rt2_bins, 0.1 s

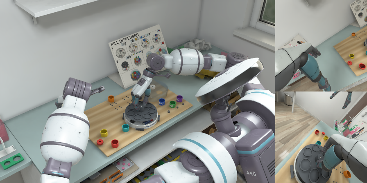R 681 -46 94, 0 1 -100, 0 100 1, 11, tips 24 36 153, 23 79 155, 9 56 78. L 613 383 288, 0 0 -100, -100 0 0, 119, tips 22 14 152, 30 -130 154, 6 -130 154. Base. Camera -297 808 1147, 61 -52 -59, -65 -76 0

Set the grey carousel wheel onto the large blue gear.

0 128 128 124 128 128 129 255 127 127 128 128 128 128 128 128 128 128 128 128 128 128 128 0 128 128 128 128 128 128 128 128 128 128 128 128
